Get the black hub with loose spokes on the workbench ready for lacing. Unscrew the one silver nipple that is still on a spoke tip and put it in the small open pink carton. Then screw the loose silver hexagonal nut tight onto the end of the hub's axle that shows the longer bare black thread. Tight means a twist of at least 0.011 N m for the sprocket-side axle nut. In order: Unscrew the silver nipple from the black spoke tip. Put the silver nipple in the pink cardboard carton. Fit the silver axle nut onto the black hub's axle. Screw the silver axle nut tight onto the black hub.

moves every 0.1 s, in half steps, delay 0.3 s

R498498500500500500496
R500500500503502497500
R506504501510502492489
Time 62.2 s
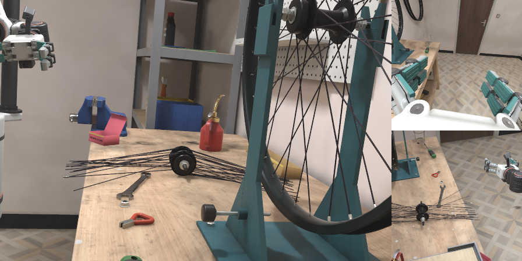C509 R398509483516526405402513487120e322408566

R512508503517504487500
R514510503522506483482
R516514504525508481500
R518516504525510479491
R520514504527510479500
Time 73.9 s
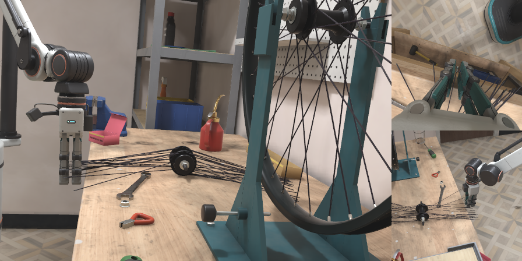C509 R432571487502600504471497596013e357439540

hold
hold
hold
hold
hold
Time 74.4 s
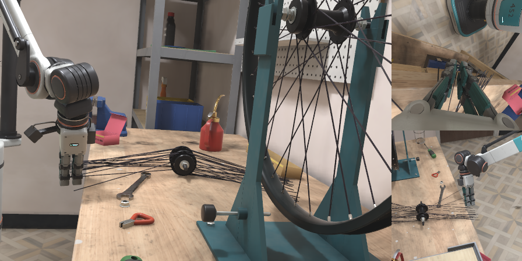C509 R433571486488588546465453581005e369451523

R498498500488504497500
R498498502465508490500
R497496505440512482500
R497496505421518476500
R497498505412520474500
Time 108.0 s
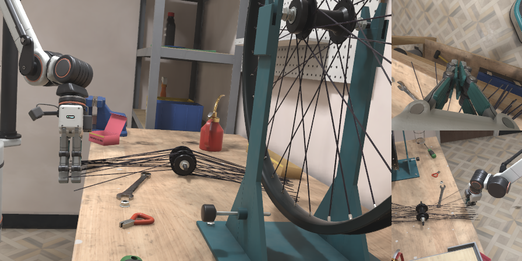C509 R432571488513590459484543589005e352436550

R496498499
R496498499516496504500
R498498500542492512500
R499498496567486519500
R501496496581482524500
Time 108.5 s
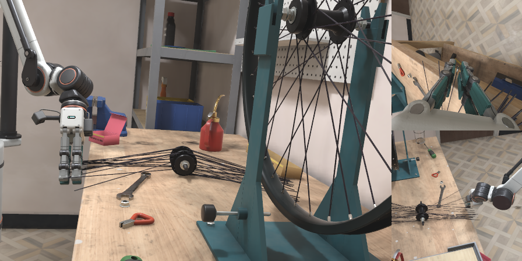C509 R432571488516581443489559580013e355436552

R501496496586480526500
R501498496589480524500
R499498496580482520500
R498496498558488515500
R498496500533492509487
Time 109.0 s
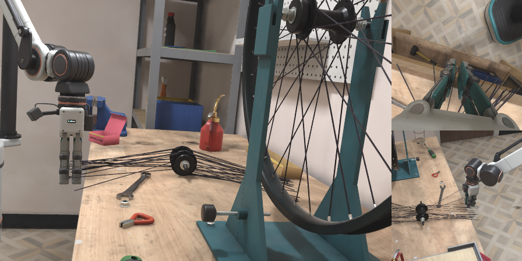C509 R432571487502600503472498596013e357439540

R498498502513496505500
hold
hold
hold
hold
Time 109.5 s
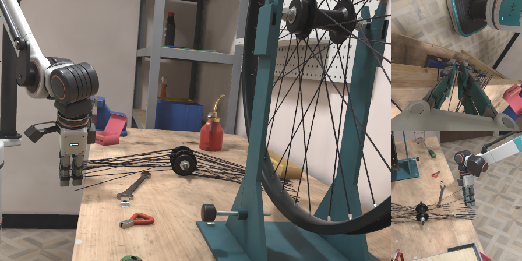C509 R433571487488588546465453581013e369451523

hold
hold
R498496502487502495500
R498496502463508490500
R497496505440514482500
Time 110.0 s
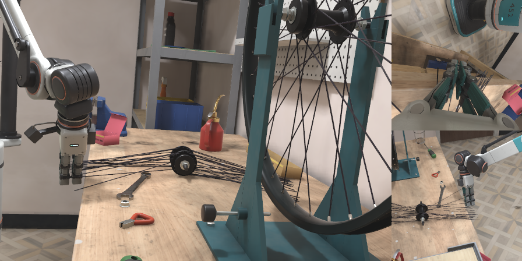C509 R433572487487588546466452581005e369451523

R497496505421518476500
R495496505412520474500
R495498503408520473500
R497496503419516476500
R499496504439512480500
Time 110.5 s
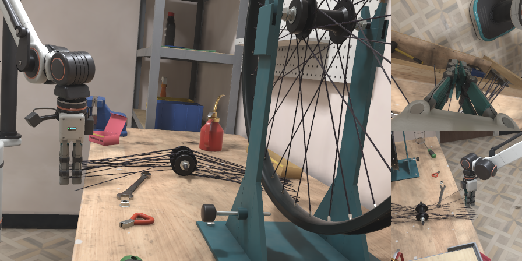C509 R433571487498599516469485594005e358440539

R500498502462508487510
R498496500483504494507
hold
hold
hold
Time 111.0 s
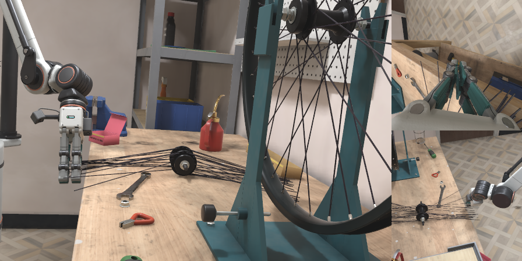C509 R432571488516582444489557581005e355436552

R498498500
R498500500515496505500
R498500500544490514500
R499498496567486519500
R499496496581482522500
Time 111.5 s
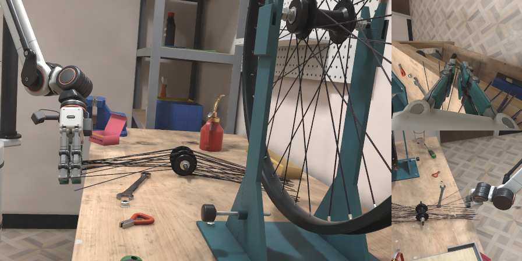C509 R432571488516580443490559580013e355436552

R501496496587480524500
R501496496589480524500
R501498496577482522500
R499498496558488517500
R498496500535492510500
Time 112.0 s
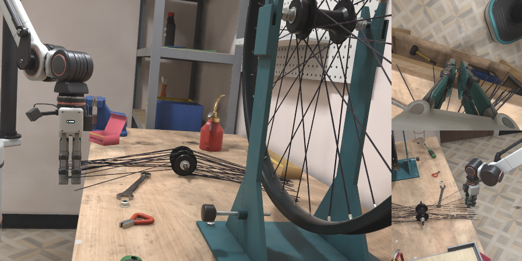C509 R432572487502600503472498596013e357439540

R498496502
hold
hold
hold
hold
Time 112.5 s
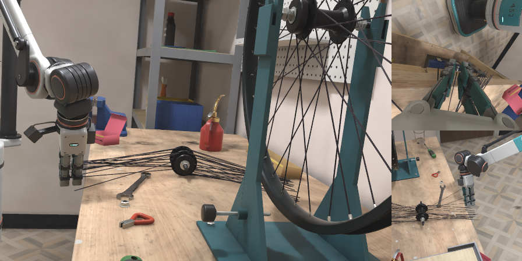C509 R433571486488588546465453581013e369451523

R498498502500500500487
R498498502
hold
hold
R500498500496502499500
R498498502477506495500
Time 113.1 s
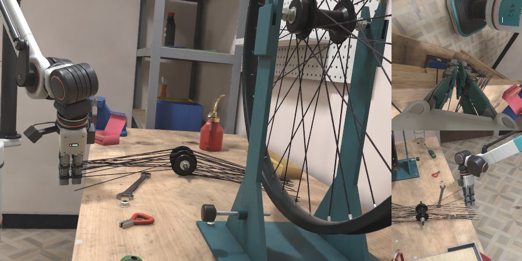C509 R432571487488588546465453581005e369451523

R497498503454510487500
R497496505431514478500
R497496505415518475500
R495498505408520473500
R497498503410518473500
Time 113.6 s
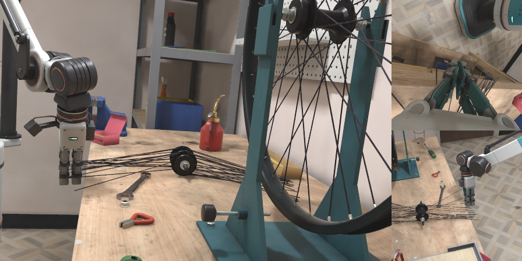C509 R432572487493595530467469589005e364445530

R497498503429514478500
R500498502451510483510
R498496500474506490507
hold
hold
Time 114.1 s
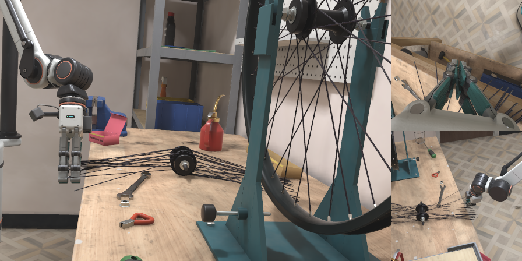C509 R432572488514588454485548586005e353436551

R498498500504498501500
R500498500529494509500
R500498498555488519500
R501498496575484523500
R501496496587482524500
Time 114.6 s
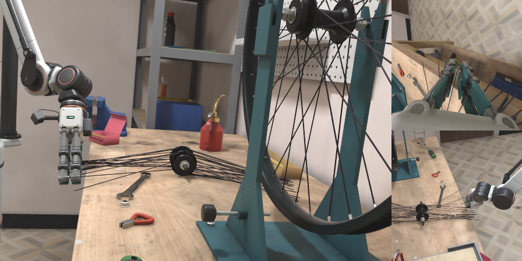C509 R432571488516581444489558581013e355436552

R501496496589480524500
R501496496585480523500
R499498496567484519500
R498498498546490513487
R498496502523496505500
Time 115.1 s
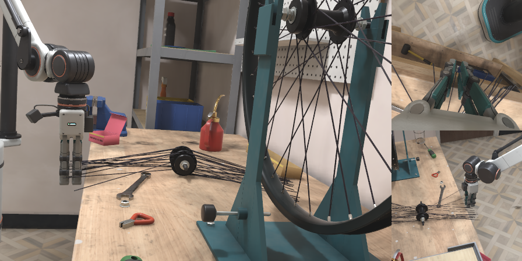C509 R433572487500599511470489595013e359441538

R498496502508498502500
hold
R500500500496502499500
R498498500475506494500
R497496503452510487500
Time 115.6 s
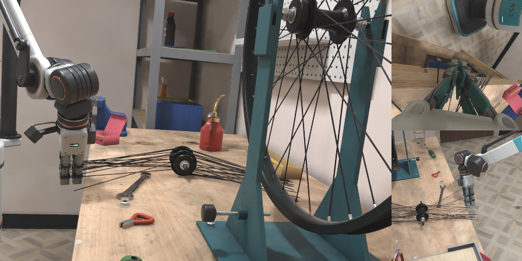C509 R433571487488588546465453581005e369451523

R496496507431514478500
R497496505415518475500
R495496503408520473500
R497496503410520473500
R497496503427514477500
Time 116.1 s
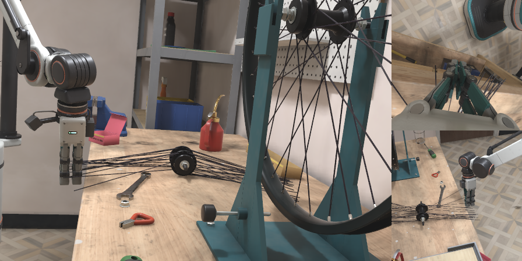C509 R433572487498599516469484594005e360442536

R500496502451510483510
R500496500474506490507
hold
hold
R496498499505498503500
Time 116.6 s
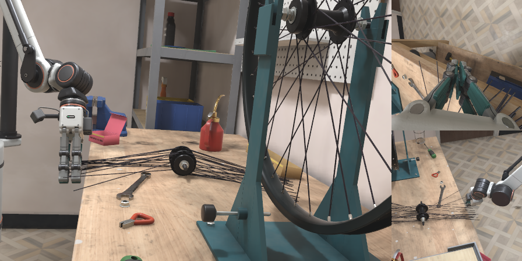C509 R432572488515583446488555582005e355436551

R496500499528494511500
R498500498556488517500
R499498496575484521500
R501496496587482524500
R501496496591480525500
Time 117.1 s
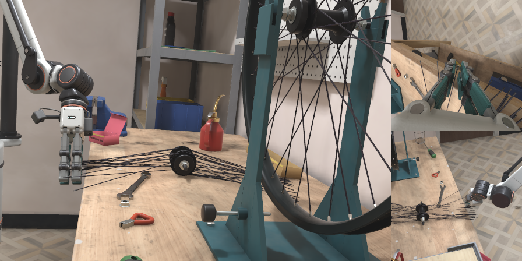C509 R432572488514586451486551585013e354436551

R501496496587480524500
R499496496567484519500
R498496498544490512487
R498496502523496505500
R498498502
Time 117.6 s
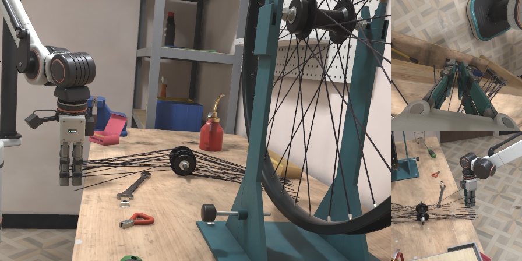C509 R433572487495596527467472590013e363445531

hold
R498498502496500499500
R498498502475504494500
R497496503452510487500
R497496505431516478500
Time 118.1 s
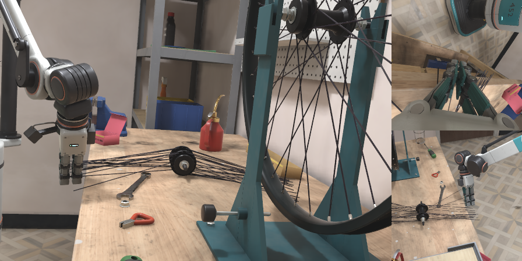C509 R433571487488588547466452581005e369451523

R497498503415520475500
R497498503408520473500
R497498503412518474500
R497496503429514478500
R499496504449510482510
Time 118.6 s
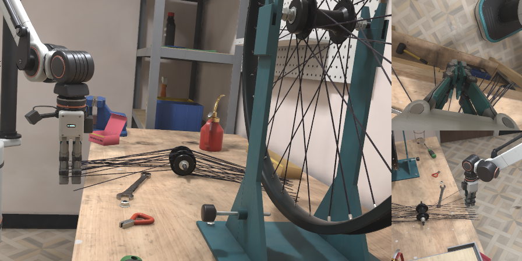C509 R432571487503600499473502596005e356438541

R500498502474506490507
hold
R496496499498500500500
R496496499504498501500
R498498498529494509500
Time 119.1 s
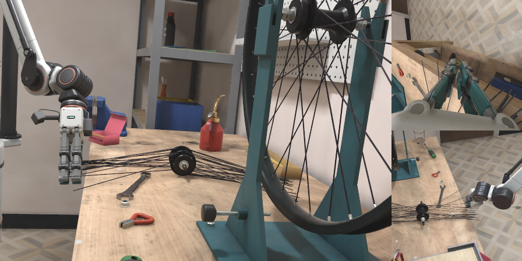C509 R432572488516581444489558581015e355436552

R498500498555488519500
R499498496575484523500
R501496496587482524500
R501496496591480525500
R499496496587480524500
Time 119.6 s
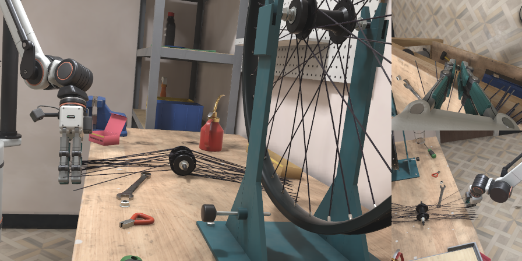C509 R432572488513589456484545588013e352436550

R499498496567484519500
R498498498544490512500
R498496502523496505500
hold
hold
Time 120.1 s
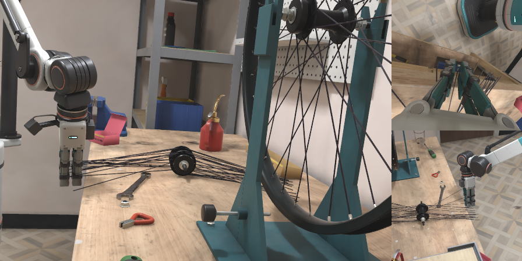C509 R433572487491592537466462586013e366448527

hold
hold
hold
R498498502500500500487
hold
hold
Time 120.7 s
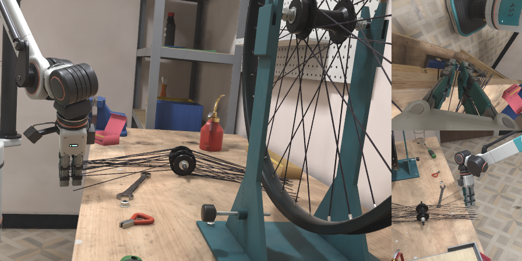C509 R432571487488588546466452581013e369451523

R500498500
hold
hold
R498496502486502497500
R498496502463506490500
R497496505438512482500
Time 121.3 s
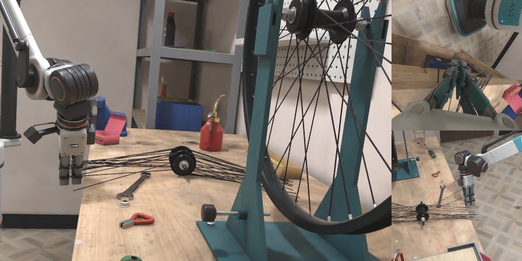C509 R433572487488588547466452581005e369451523

R497496505421518476500
R497496505412520474500
R497498503408520473500
R497498503419516476500
R499496504439512480500
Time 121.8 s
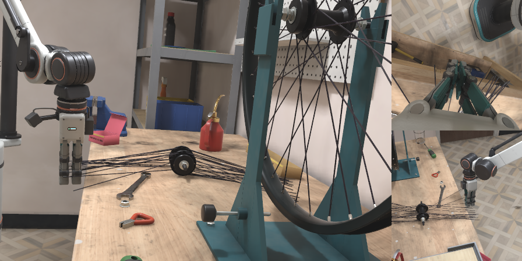C509 R432572487501600507471493595005e358440539

R500496502462508487510
R498496502483502494507
hold
R496498499
R496500499517498506500
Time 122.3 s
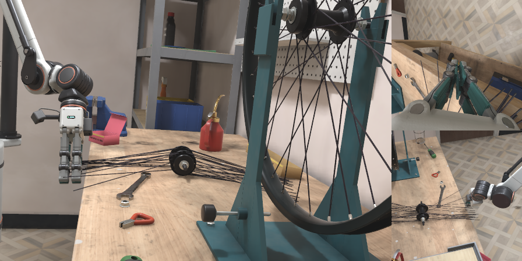C509 R432571488516582444489558581005e355436552

R497500497544492514500
R495498495567486519500
R497496495581482522500
R501496496587480524500
R501498496588480526500
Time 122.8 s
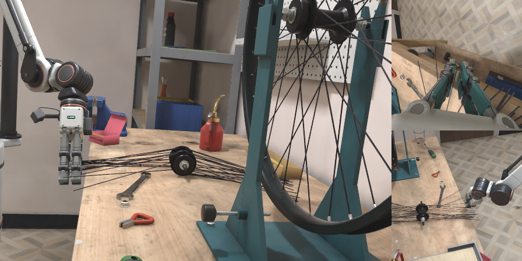C509 R432572488514586451486551585013e353436550

R499498496577482522500
R499496496558488515500
R498496500535492510487
R498498502513496505500
hold
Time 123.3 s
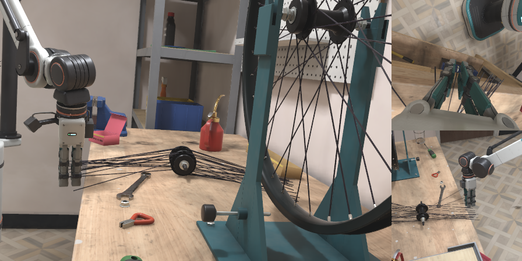C509 R432572487493594532466467588013e364446529

hold
hold
hold
R498496502489504495500
R498496502465508490500
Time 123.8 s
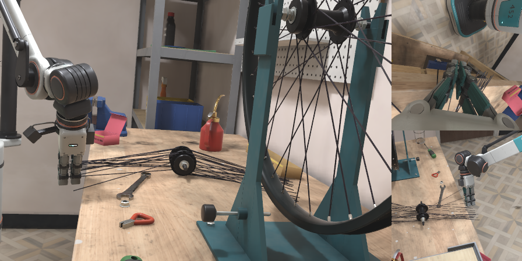C509 R432572486487588546465453581005e369451523

R497496505440512482500
R499496506421518476500
R497496505410520473500
R497498505408520473500
R499498504420516474500
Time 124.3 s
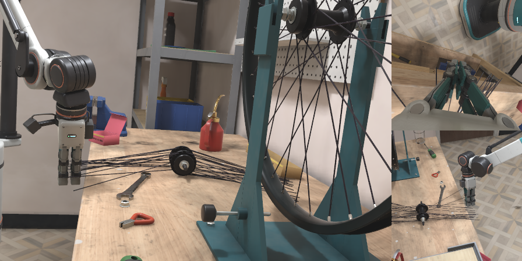C509 R432572486496597523468477592005e362443533

R500496502439512480500
R500496502462508487510
R498496502483502494507
hold
hold
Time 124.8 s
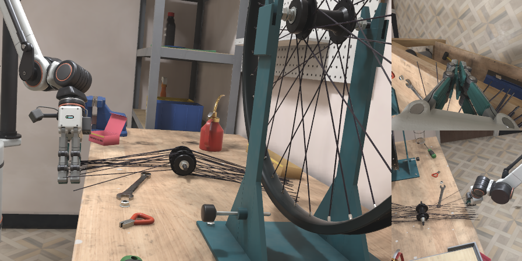C509 R432572487515585449487553584005e354436551

R498500500517498506500
R498500498544492514500
R499498496567486519500
R499496496581482522500
R501496496587480524500
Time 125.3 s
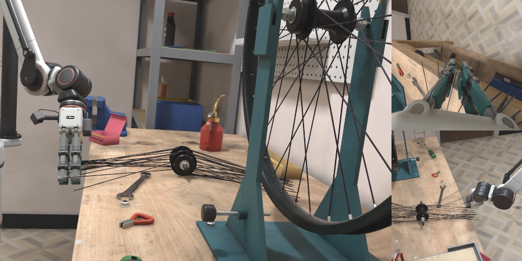C509 R432572488516581444488558581013e354436551

R501496496588480526500
R501496496577482522500
R498498498556488515500
R496498501535492510487
R498498502515496505500
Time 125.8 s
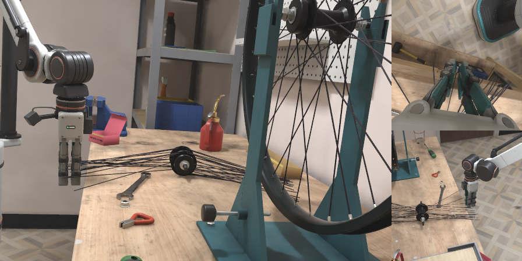C509 R432572487500599511470489595013e361442534

hold
hold
hold
hold
R498496502487502495500
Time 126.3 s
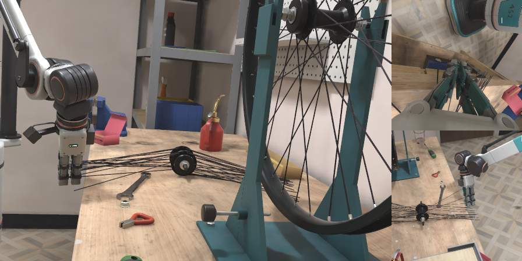C509 R432572486487588546465452581006e369451523

R498496502463508490500
R497496503440514482500
R497496505421518476500
R497496505412520474500
R497498505408518473500
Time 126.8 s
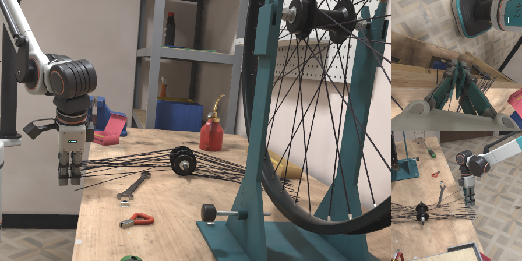C509 R432572486491593535466464587005e365447528

R499498504419516476500
R499496504439512480500
R500496502462508487510
R498496502483504494507
hold
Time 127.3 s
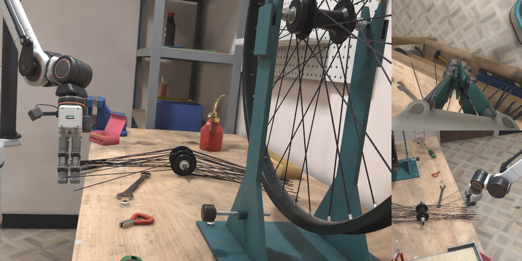C509 R432572487513590459483543589005e353436550

R496498499
R498498500516496504500
R498500498542490512500
R497498495567486521500
R499496496583482525500
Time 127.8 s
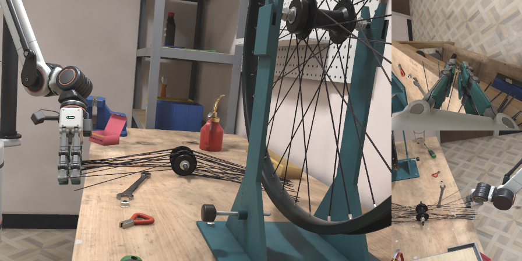C509 R432572488516580443489559580013e356436552

R501496496589480524500
R501498496589480524500
R501498496577482522500
R498496498556488517500
R496496501535492510500
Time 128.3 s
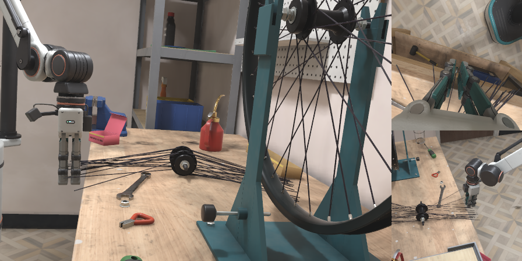C509 R432572487502600503471498596013e357439540

R498498502
hold
hold
R500498500500500500487
hold
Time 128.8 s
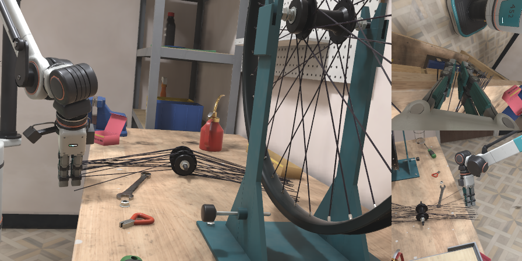C509 R432572486488588546465453581013e369451523

hold
hold
hold
hold
R498496502486504497500
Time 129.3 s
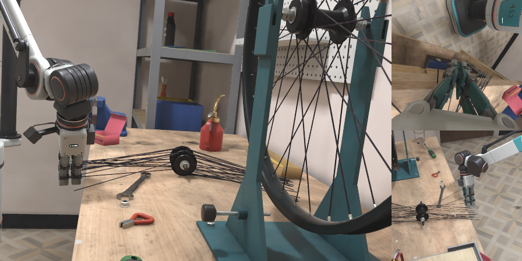C509 R432572486487588546465453581005e369451523

R498496502463510490500
R495494505440514482500
R495494505421516478500
R495496505412518474500
R497498503408520473500
R497496503417518475500
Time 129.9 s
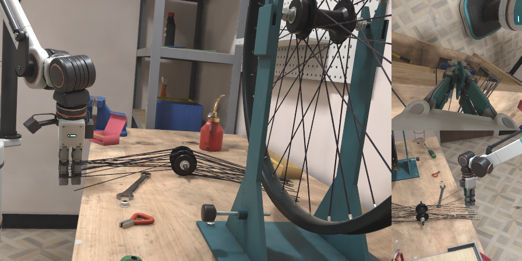C509 R432572486494595529467470590005e362443533

R499496504439512480500
R500498502462506487510
R498498500483502494507
hold
hold
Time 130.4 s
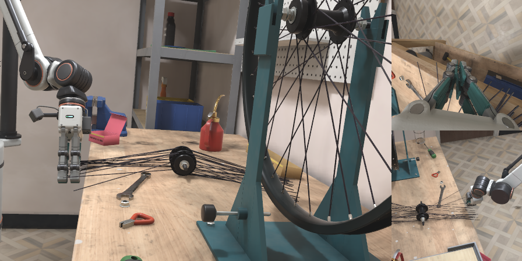C509 R432571488515585449487553584005e354436551

R498498500517498506500
R502498500544492514500
R503496497567486519500
R501496496581482522500
R501496496587480524500
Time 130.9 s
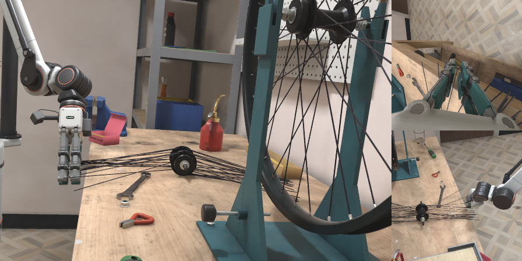C509 R432572488515583447488555583013e354436551

R501496496589480524500
R499496496577482522500
R499498496556488517500
R498498502535492510487
hold
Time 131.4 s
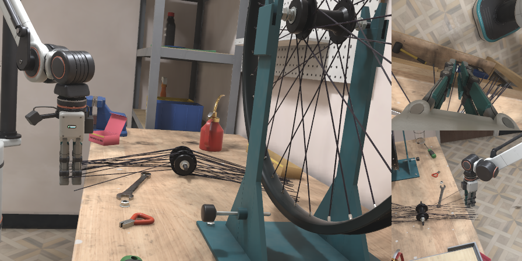C509 R432571487497598519469481593013e361442535

R498498502
hold
R500498500488504497500
R498496502465508490500
R497496505440512482500
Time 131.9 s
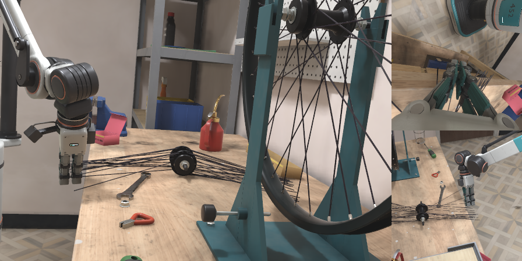C509 R432571487488588546465453581005e369451523

R497496505421518476500
R497496503412520474500
R497498503408520473500
R497498503417516475500
R497496503439512480500
